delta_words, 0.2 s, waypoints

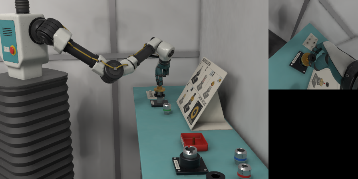R 134 449 1759, 0 100 0, -10 0 100, 25, tips 14 28 124, 23 69 125, 5 68 125, -10 40 62, -21 39 56. Base. Camera 578, 0 27 96, 100 2 0

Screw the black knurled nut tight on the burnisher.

R left 1 away 1 cw 27 close 15t503518495i499489498m501491498r500500497l501500498
